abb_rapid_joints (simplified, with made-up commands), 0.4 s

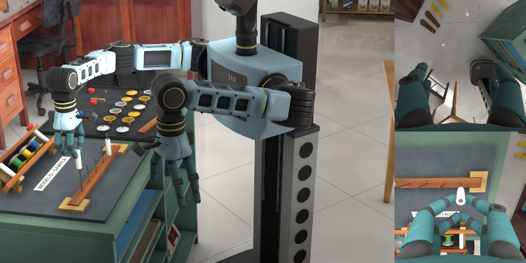R joints 97 15 -88 57 93 -96 -6, 588 -104 159, 0 0 -100, 67 74 0, 11, tips 19 -12 131, 19 14 130, -19 6 128, -19 -6 128. L joints 125 54 -110 68 -74 105 -77, 519 403 276, 0 0 -100, 0 -100 0, 112, tips 19 66 131, 19 -66 131, -19 -66 131, -19 66 131. Torso joints 604. Base. Camera 1031 1414 947, -45 -78 -43, -86 50 -2
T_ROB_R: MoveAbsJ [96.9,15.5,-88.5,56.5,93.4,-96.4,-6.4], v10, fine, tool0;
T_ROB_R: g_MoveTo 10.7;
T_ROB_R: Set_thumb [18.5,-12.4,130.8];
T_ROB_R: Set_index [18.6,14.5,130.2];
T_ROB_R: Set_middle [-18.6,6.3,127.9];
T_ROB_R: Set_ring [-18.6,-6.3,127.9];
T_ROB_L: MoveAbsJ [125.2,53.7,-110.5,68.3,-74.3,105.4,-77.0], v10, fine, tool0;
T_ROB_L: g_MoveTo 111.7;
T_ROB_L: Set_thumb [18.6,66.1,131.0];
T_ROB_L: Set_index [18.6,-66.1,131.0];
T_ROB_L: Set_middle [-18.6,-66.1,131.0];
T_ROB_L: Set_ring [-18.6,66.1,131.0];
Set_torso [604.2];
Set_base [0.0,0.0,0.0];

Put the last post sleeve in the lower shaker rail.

T_ROB_R: MoveAbsJ [97.0,15.7,-89.5,56.8,94.1,-95.7,-6.3], v20, fine, tool0;
T_ROB_R: g_MoveTo 0.0;
T_ROB_R: Set_thumb [18.6,-4.4,127.4];
T_ROB_R: Set_index [18.6,2.2,125.5];
T_ROB_R: Set_middle [-18.6,1.0,125.3];
T_ROB_R: Set_ring [-18.6,-0.9,125.5];
T_ROB_L: MoveAbsJ [125.3,53.7,-110.5,68.2,-74.3,105.4,-77.0], v10, fine, tool0;
Set_base [-0.1,-0.1,0.0];
